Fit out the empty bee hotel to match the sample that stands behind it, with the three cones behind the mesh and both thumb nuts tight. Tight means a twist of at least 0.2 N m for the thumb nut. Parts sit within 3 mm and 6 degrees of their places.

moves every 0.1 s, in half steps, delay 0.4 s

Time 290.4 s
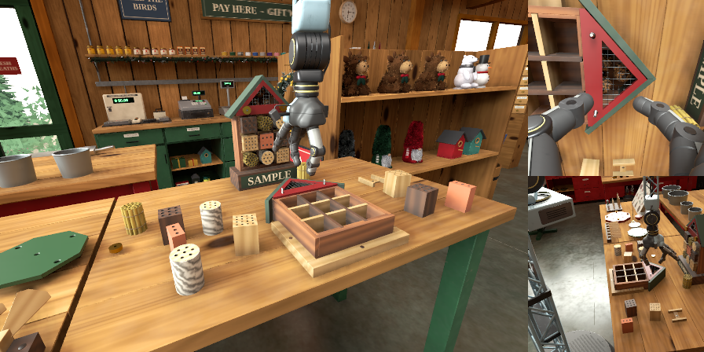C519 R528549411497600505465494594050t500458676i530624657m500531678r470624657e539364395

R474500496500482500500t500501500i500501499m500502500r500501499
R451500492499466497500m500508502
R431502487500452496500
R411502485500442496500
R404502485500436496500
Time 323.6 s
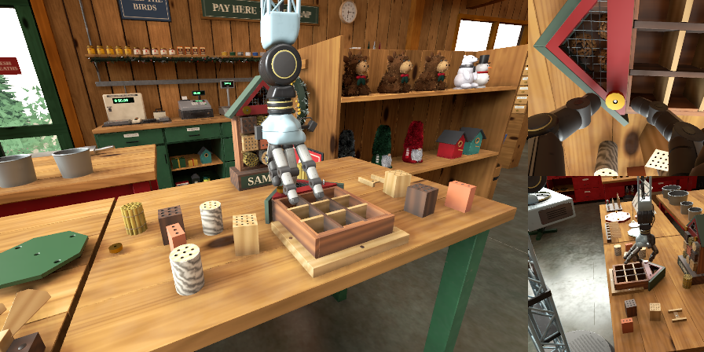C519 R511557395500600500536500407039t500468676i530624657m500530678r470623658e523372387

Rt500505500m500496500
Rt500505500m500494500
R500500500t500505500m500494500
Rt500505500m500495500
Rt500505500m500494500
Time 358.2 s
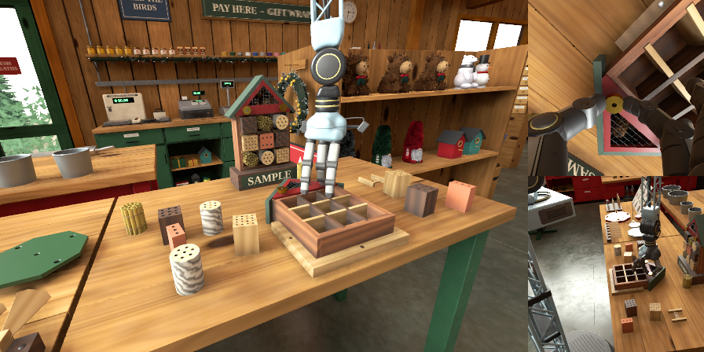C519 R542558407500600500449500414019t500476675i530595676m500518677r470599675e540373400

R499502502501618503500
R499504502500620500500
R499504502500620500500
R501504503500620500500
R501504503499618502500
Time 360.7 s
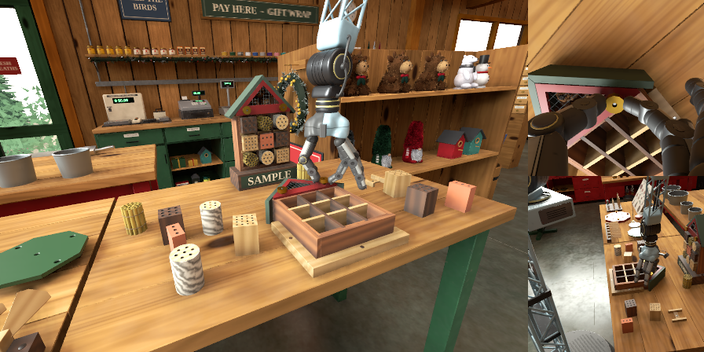C519 R542558407500600500592500462019t500476675i530595676m500518677r470599675e576378415

R499498497
R500496500t500499500
R500496500500494500500m500501500
R500496500500460500500t500496500m500504500
R500498500500422500500t500491500i500513493m500511500r500512493
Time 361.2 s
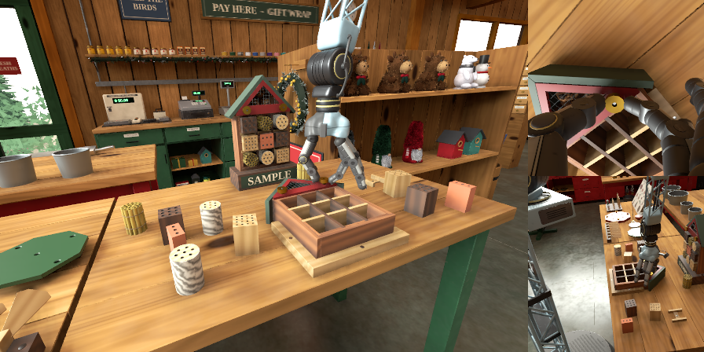C519 R542558407500600500592500462022t500474676i530595676m500520678r470599675e576378415

R498500499500396500500i500517491m500509500r500516490
R499500497500388500500t500496500i500517490r500516490
R500498500501386498500t500500499i500515490r500514490
R500498500501386498500t500501500i500513490r500510491
R499500497500386500500
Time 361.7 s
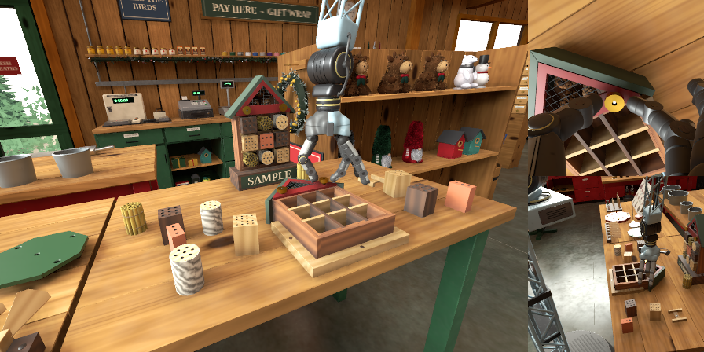C519 R542557407500600500600500497035t500469676i530602673m500527678r470605672e570375413

R501502498500386500500i500505495r500505496
R504500500501386498500i500503498r500505496
R500500500501386498500
R498500499500386500500r500503497
R500500500500388500500
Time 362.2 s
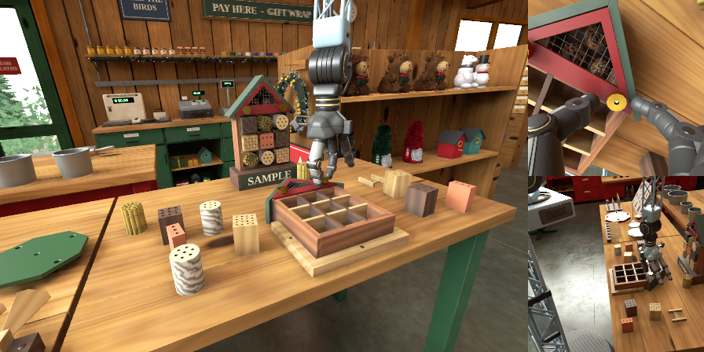C519 R542557407500600500564500577040t500467676i530622659m500530678r470619662e553372406

R502500501500388500500r500501499
R500500500501388498500
R500500500501386498500
R500500500500386500500
R500500500500386500500
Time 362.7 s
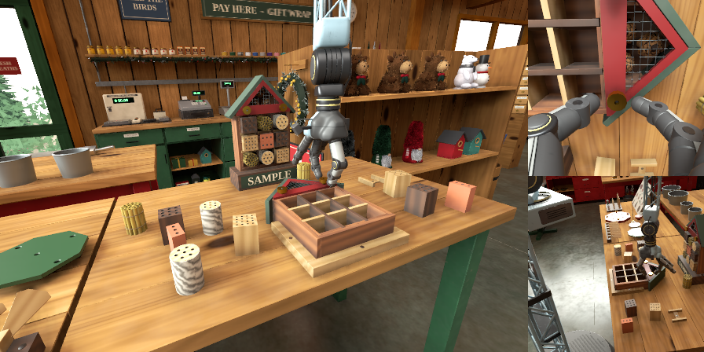C519 R542557407500600500459500591040t500467676i530625657m500530678r470624658e548372404

R500500500500388500500
R501500498501388498500
R500500500501388498500
R500500500500386500500
R500500500500386500500
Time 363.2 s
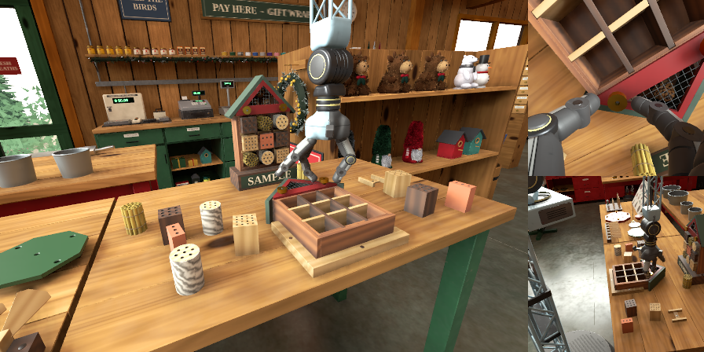C519 R542558407500600500401500514040t500467676i530625657m500530678r470625657e545372403

R502500501500388500500
R500500500500388500500
R500500500501386498500
R500500500501386498500e476498486
R498500499500388500500
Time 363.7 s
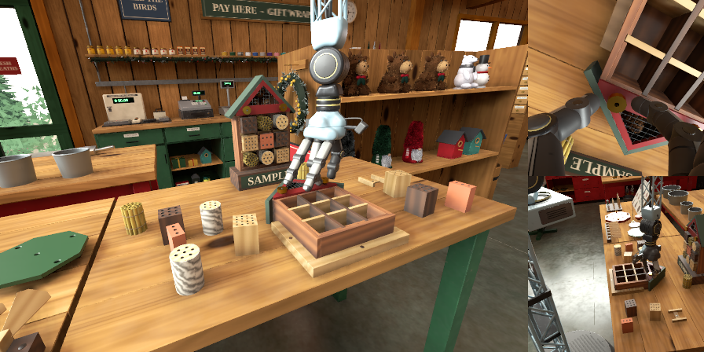C519 R542558407500600500436500423040t500467676i530625657m500530678r470625657e543372401

R500498500500390500500
R500498500500422500500
R497500498500466500500
hold
hold
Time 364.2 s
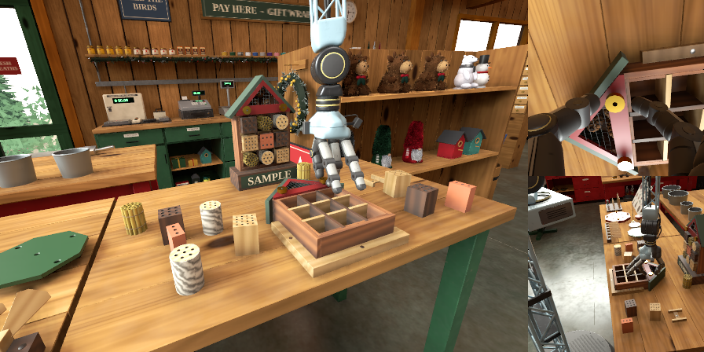C519 R542558407500600500520500402040t500467676i530625657m500530678r470625657e539373399

hold
R499502502t500503500m500498500
R499504502t500505500m500496500
Rt500505500
Rt500505500m500496500
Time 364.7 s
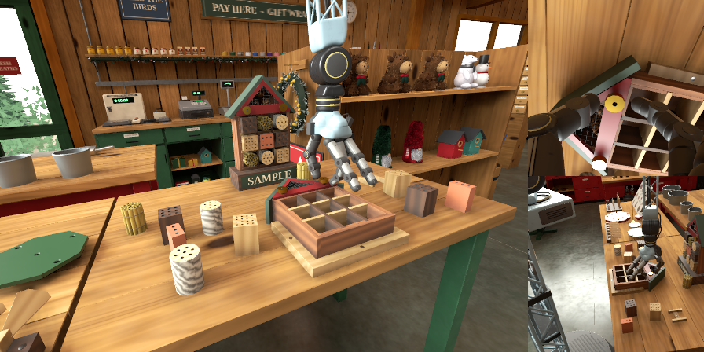C519 R542558407500600500553500415040t500467676i530625657m500530678r470625657e535373397

Rt500505500m500496500
Rt500505500m500496500
Rt500505500m500496500
Rt500505500m500496500
R500500500t500499500m500496500
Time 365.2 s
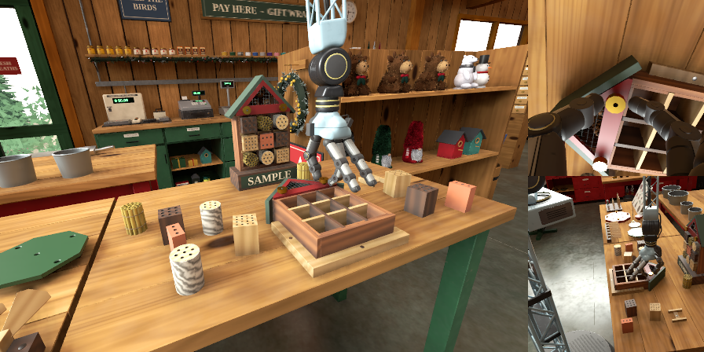C519 R542558408500600500552500415030t500473676i530625657m500526678r470625657e536373397

R500500500500506500500t500503499m500496499
R500500500500544500500t500508497i500497503m500489496r500495504
R500500500500586500500t500514495i500493506m500482493r500493506
R502500501500612500500i500492506m500481492r500493506
R502500501500616500500t500513495i500492506m500481492r500492506
R500500500500614500500i500492506r500492506
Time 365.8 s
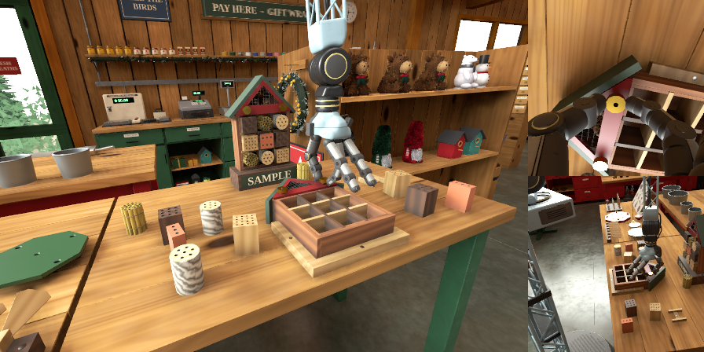C519 R542558408500600500552500415023t500476676i530625657m500522678r470625657e536373397

R500498500500614500500i500492505m500480493r500492506
R500498500500614500500i500492505r500492505
R500498500500614500500i500492505r500492505
R500500500500614500500i500492505m500480492r500493504
R500500500500614500500i500492505r500493504
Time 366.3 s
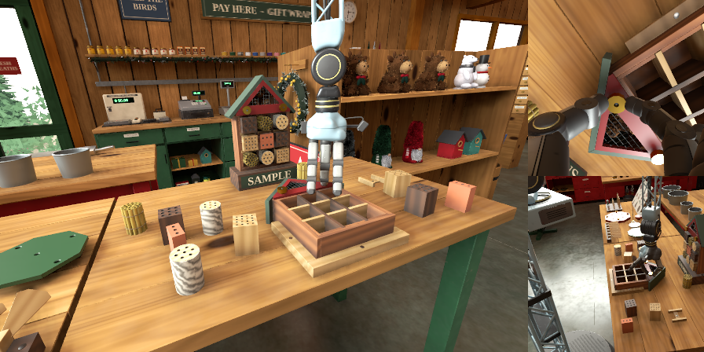C519 R542558408500600500466500406019t500478675i530614665m500521677r470614666e541373400

R502498501502612501500i500493503
R502498501502612501500
R502498501500614500500i500497501r500497501
R501498503499614502500i500497501
R501498503499614502500r500497501
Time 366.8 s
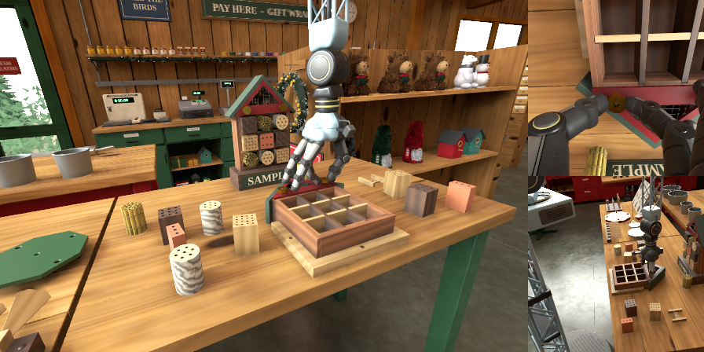C519 R542558407500600500402500480019t500478675i530602673m500521678r470603673e544373402

R502498501500614500500r500497501
R502498501500614500500
R502498501500614500500
R502498501500614500500
R502498501500612500500
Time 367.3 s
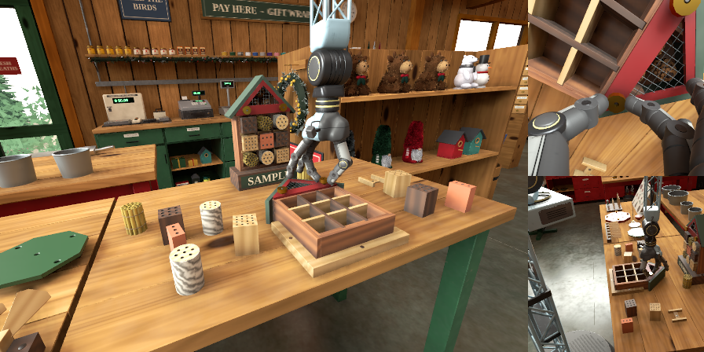C519 R542558408500600500430500572019t500478675i530595676m500521678r470597675e546373403

R502498501500612500500
R502498501500614500500e530502516
R502498501500614500500e542502520
R502498501500618500500e553506524
R502498501499620502500e569510529
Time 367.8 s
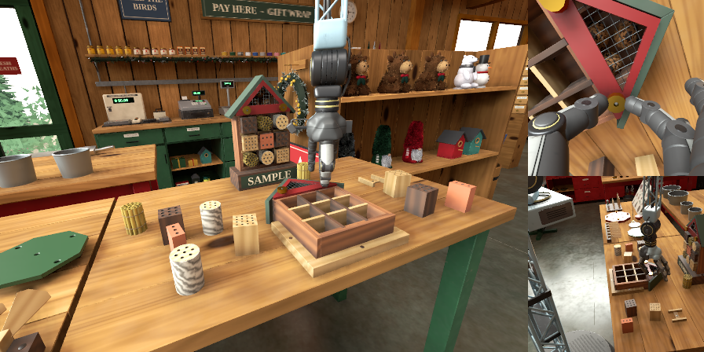C519 R542558408500600500524500597019t500478675i530595676m500521678r470595676e548373404

R502498501501614503500
R503498499502610501500
R502498501500602500500e588522529
R502498501499570502500
R500498500499532502500
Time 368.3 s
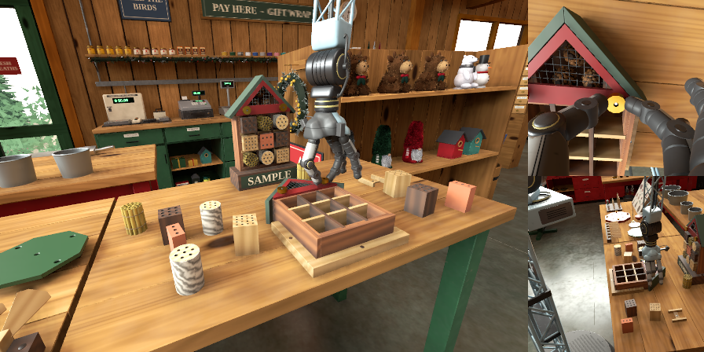C519 R542558408500600500595500532019t500478675i530595676m500520677r470595676e559374409

hold
hold
Rt500512496m500484494
R500496500t500505499m500493498
R500494500t500499500m500500501
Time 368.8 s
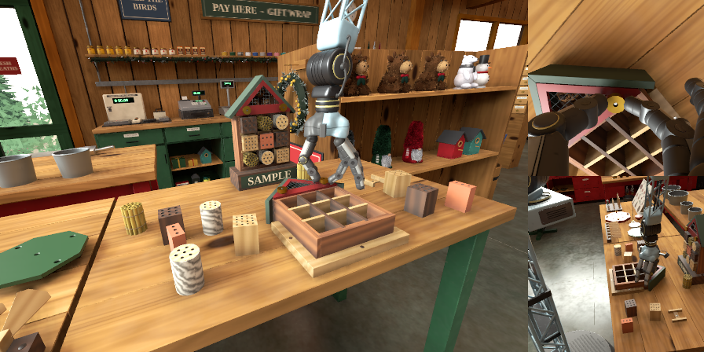C519 R542558408500600500592500461019t500477675i530595676m500520677r470595676e577378415

R500494500m500501500
R500494500t500499499
R500494500500492500500m500500499
R500496500500460500500t500498500m500502499
R498498499500424500500t500494500i500507497m500506499r500507497
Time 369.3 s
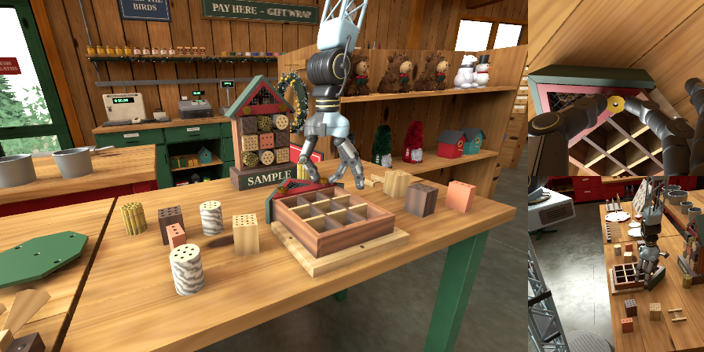C519 R542558408500600500592500462021t500477676i530595676m500520678r470595676e577378415

R499500497501400498500t500493500i500518490m500508500r500518490
R499500497501392498500i500520489r500520488
R501500498500390500500i500519487r500517488
R500498500500390500500t500498500i500513490r500513490
R500500500500390500500i500509493r500509493
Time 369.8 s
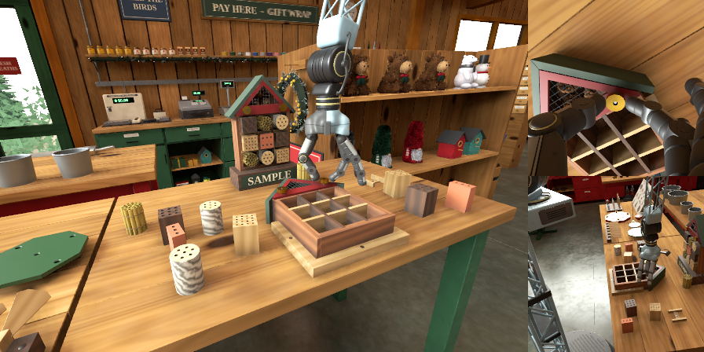C519 R542557408500600500599500487027t500474675i530596675m500524677r470596675e571375413

R501500498501390498500
R501500498501390498500i500502498r500503498
R501498498500392500500
R500500500500392500500i500501499
R502500501500392500500i500505496
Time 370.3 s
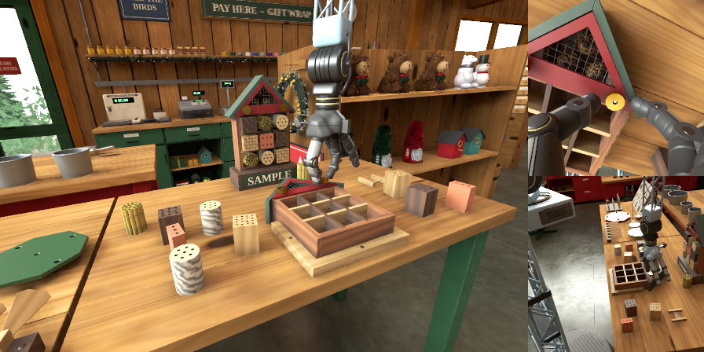C519 R542557408500600500567500574039t500468675i530622659m500530678r470622659e554372406

R500500500501390498500i500505496
R500500500501392498500i500502498
R500500500500392500500
R500500500500392500500
R502500501500390500500i500502498
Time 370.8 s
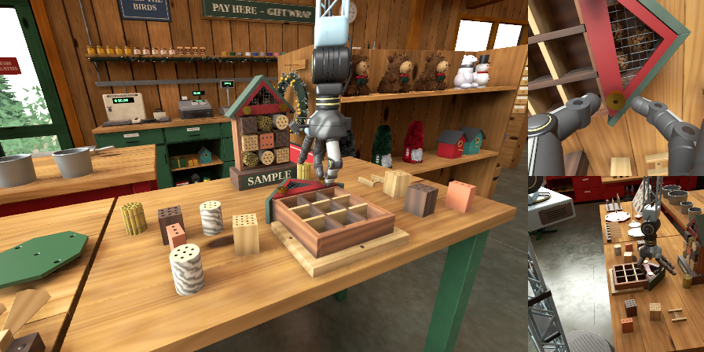C519 R542557408500600500477500597039t500468675i530623659m500530678r470625657e548372404

R500500500501390498500
R500500500501392498500
R498498499500392500500
R500498500500392500500
R502500501500392500500
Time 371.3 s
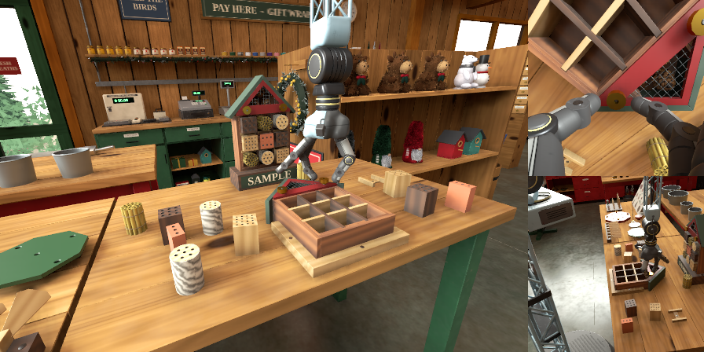C519 R542557408500600500410500544039t500468675i530623659m500530678r470625657e546372403

R501500498500390500500
R500500500500390500500
R500500500501392498500
R500500500501392498500
R498500499500392500500
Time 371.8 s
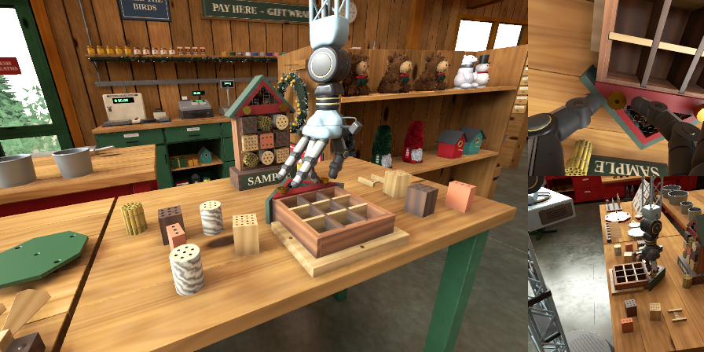C519 R542557408500600500418500443039t500468675i530623659m500530678r470625657e544372401

R500500500500392500500e483498490
R502500501500392500500
R500500500500394500500
R498500499500424500500
hold
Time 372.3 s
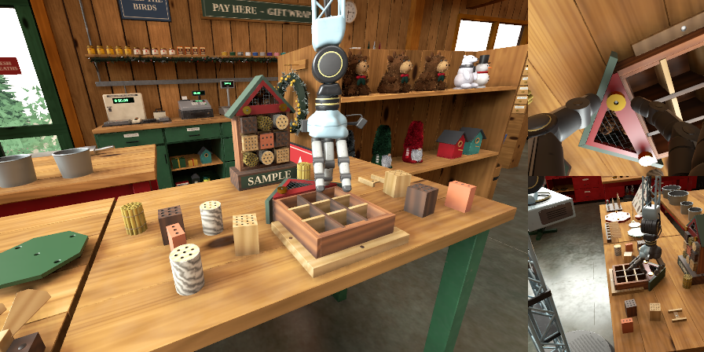C519 R542557408500600500501500400039t500468675i530623659m500530678r470625657e540372400

hold
hold
R498504499t500502500i500502498m500498500
R497508498500500500500t500504500m500496500
hold
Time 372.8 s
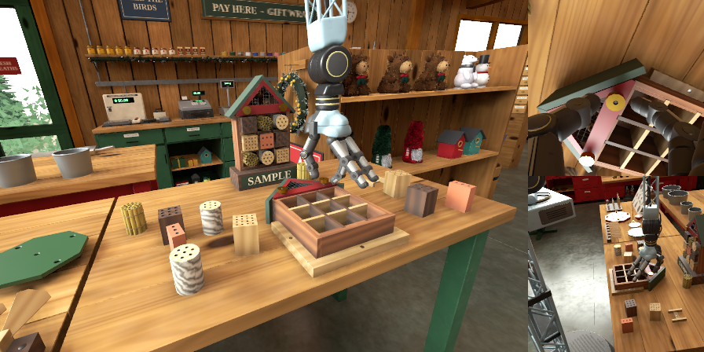C519 R542557408500600500568500426039t500468675i530623659m500530678r470625657e535372396

Rt500504500m500496500
Rt500504501m500496501
Rt500504501m500496501
Rt500504500m500496500
Rt500505500m500494500
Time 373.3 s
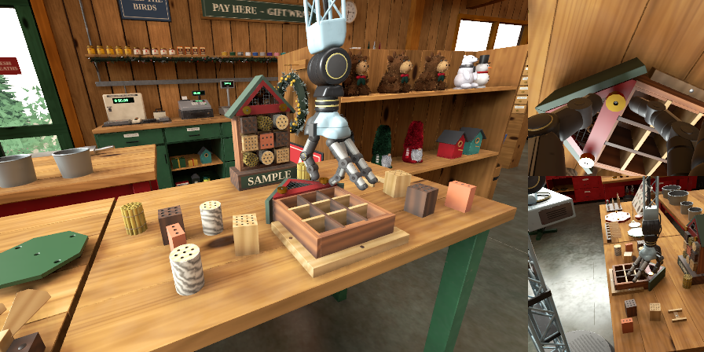C519 R542558407500600499567500426033t500470675i530622660m500527678r470625657e534374396

Rt500501499m500498499
R500500500500508500500t500506498i500501499m500491497r500498501
R500500500500544500500t500510496i500498502m500483493r500495505
R502500501500582500500t500514495i500494505m500479492r500493506
R502500501500606500500i500492506r500492506
R502500501500610500500i500491506r500492506
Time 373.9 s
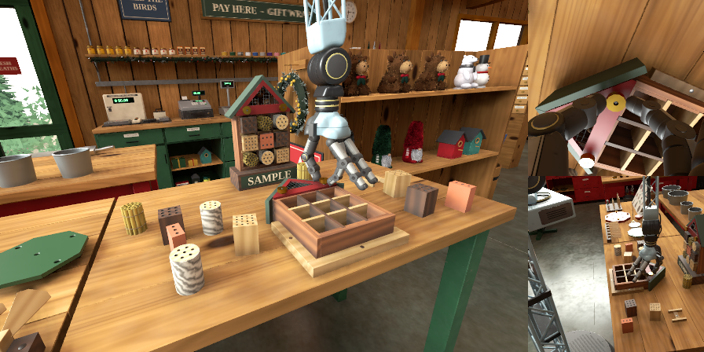C519 R542558407500600500567500426024t500475676i530622660m500522679r470625657e534374396

R500498500500612500500i500493505r500492506
R500498500500612500500i500492505r500492505
R502500501500610500500i500492505r500492505
R503500499500610500500r500492505
R501498498500610500500i500495503r500492505
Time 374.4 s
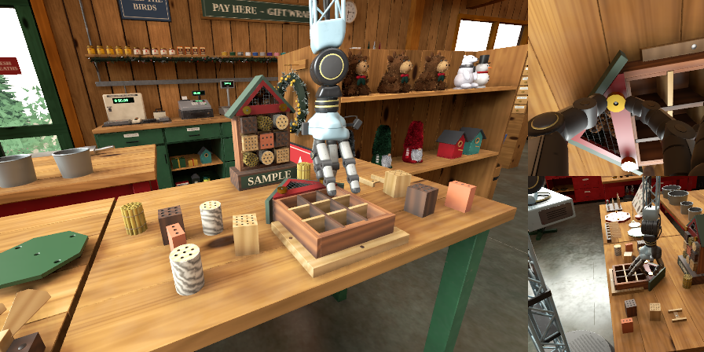C519 R542558408500600500507500400021t500477675i530613667m500521678r470615665e540373399

R501498498500610500500
R501500498500610500500i500497502r500496502
R501498498500610500500
R501498498500608500500i500499500r500499500
R501498498500608500500i500500499r500498501
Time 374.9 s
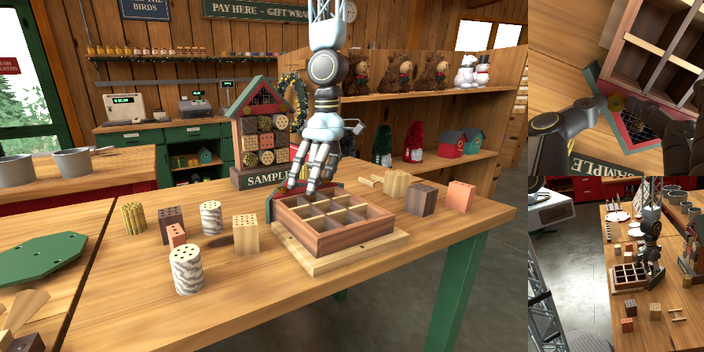C519 R542558408500600500421500439021t500477675i530603673m500521678r470604672e543373401

R499498497500610500500
R498498499500610500500i500497501m500480492r500497501
R498498499499608502500i500495502
R498498499501608503500
R498498499502610501500r500498500
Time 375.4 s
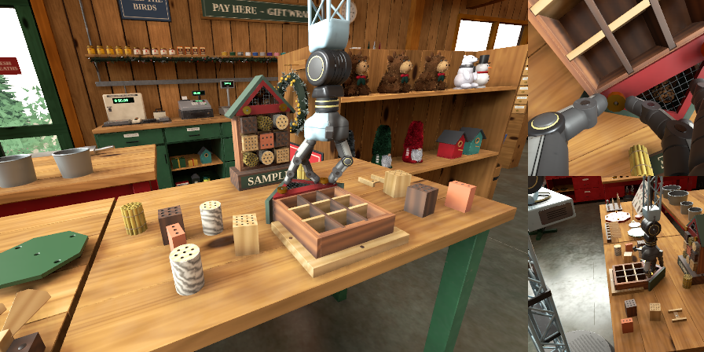C519 R542558408500600500405500531021t500477675i530600674m500521678r470599675e544373402

R498498499500610500500
R498498499500610500500e515502509
R500498500499608502500
R500498500499612502500
R500498500500612500500
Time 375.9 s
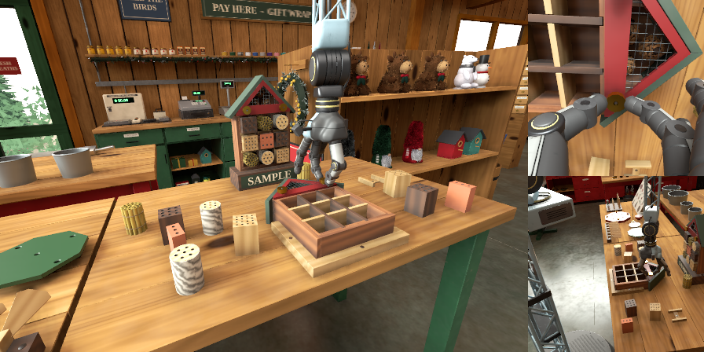C519 R542558408500600500472500596021t500477675i530595676m500521678r470595676e547373403

R499498502500610500500
R499498502500610500500
R502498501500610500500e585512534
R502498501500608500500e602520540
R502498501501604503500
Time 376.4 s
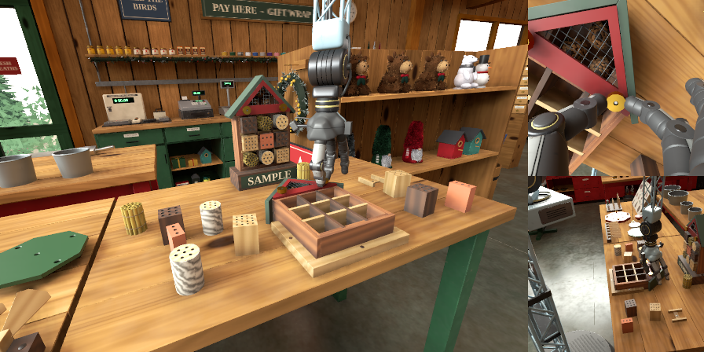C519 R542558408500600500556500583021t500477675i530595676m500521678r470594676e552373406

R502498501501598503500
R502498501500568500500
R501498503500530500500
hold
R500498500
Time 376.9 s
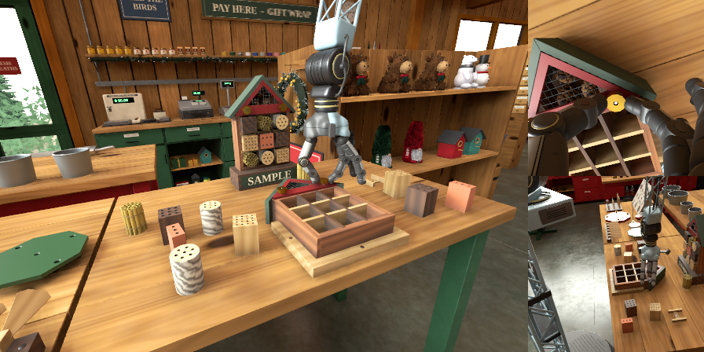C519 R542558407500600500600500492021t500477675i530595676m500521678r470594676e571377414

hold
hold
R500498500500500500500t500508498m500488496
R500496500t500501500m500498500
R500494500t500499500m500501500
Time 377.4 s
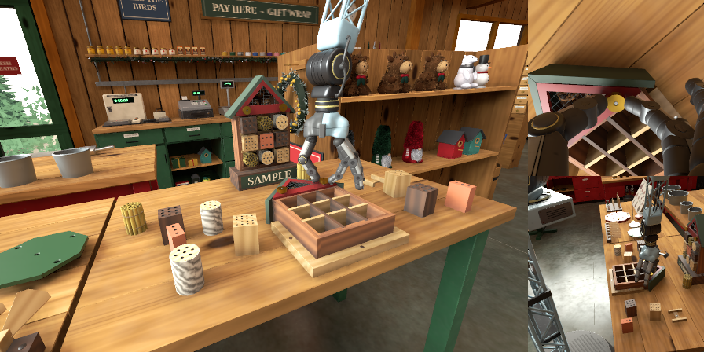C519 R542558407500600500592500462021t500477675i530595676m500521678r470594676e578379416

R500494500
R500494500t500499499m500500499
R500496500500494500500m500500499
R500496500500460500500t500496500i500504498m500504500r500504498
R500498500500424500500t500492500i500514492m500508500r500516492
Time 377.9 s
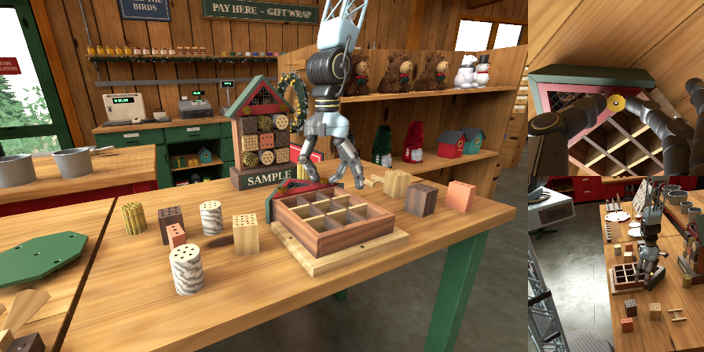C519 R542558408500600500592500462024t500476676i530595676m500522679r470594676e578379416

R498498499500400500500i500517491r500518490
R499500497500394500500t500495500i500516490r500521487
R498500499501392498500i500513491r500516489
R500500500501392498500i500512491r500511492
R498500499501390498500i500509493r500506495
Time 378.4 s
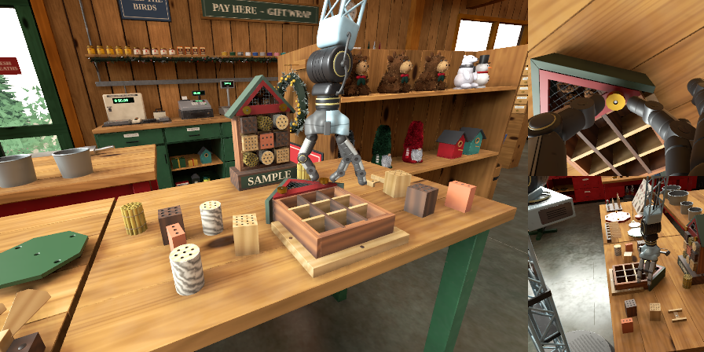C519 R542557408500600500598500478028t500473675i530597675m500525678r470596675e573376414

R501500498500390500500
R501500498500392500500i500502498
R503500499500392500500
R498500499501392498500
R500500500501392498500
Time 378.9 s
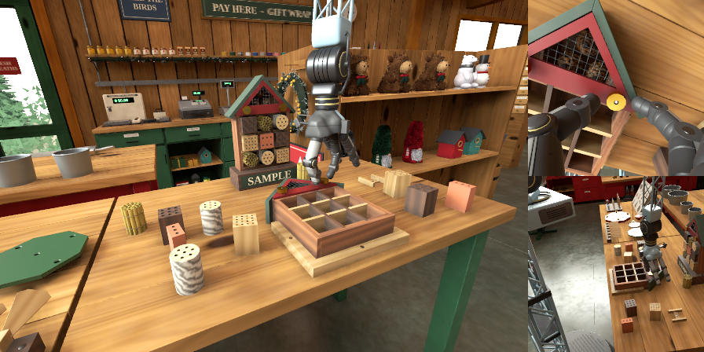C519 R542557408500600500568500573040t500467675i530623659m500531678r470623658e554372406

R500498500501392498500
R503498499500392500500
R501500498500392500500
R502500501500394500500
R500500500501394498500
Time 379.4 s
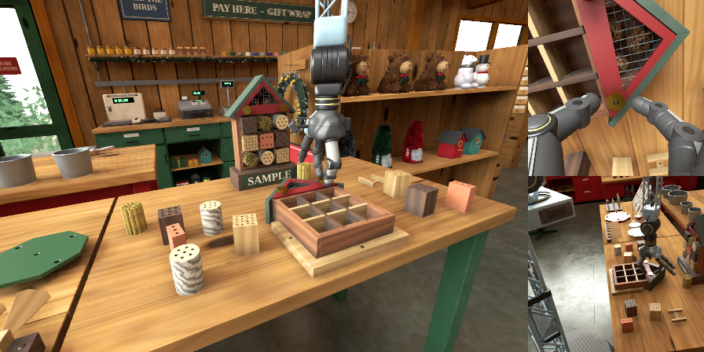C519 R542557408500600500478500598040t500467675i530624657m500531678r470624657e548372404

R500500500501392498500
R498500499500392500500
R500500500500392500500
R502500501500392500500
R500500500501392498500
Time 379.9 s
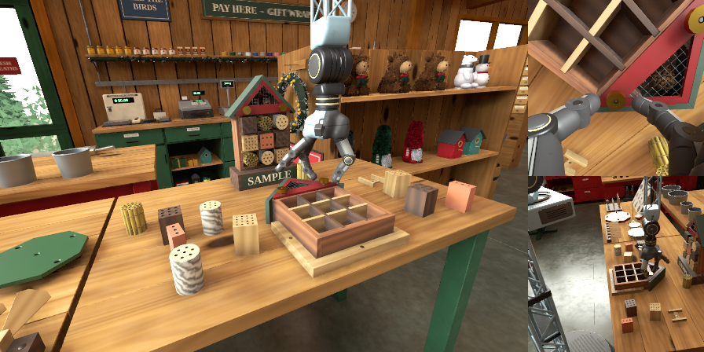C519 R542557408500600500408500538040t500467675i530625657m500531678r470625657e546372403

R500500500501392498500
R500500500500392500500
R500500500500392500500
R500498500500394500500
R498500499501394498500e486500492
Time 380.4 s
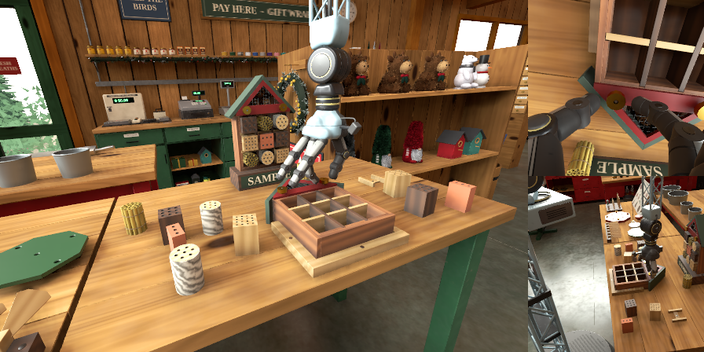C519 R542557408500600500416500446040t500467675i530625657m500531678r470625657e544372401

R500500500501396498500
R502500501500420500500
R500498500500460500500
hold
R498500499
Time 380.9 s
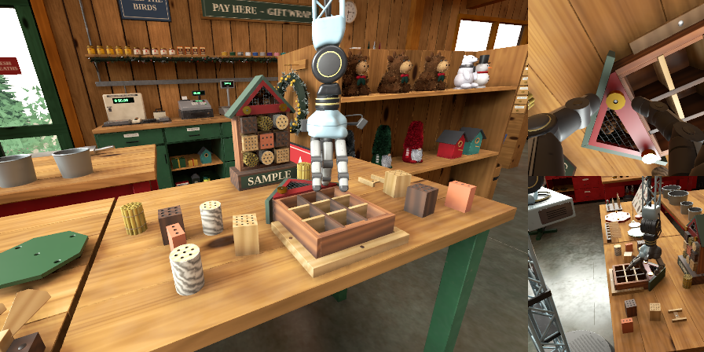C519 R542557407500600500494500400040t500467675i530625657m500531678r470625657e541372400

hold
R500502500t500502500m500497500
R500508500t500504500m500495500
R500510500
R500508500t500504500m500495500
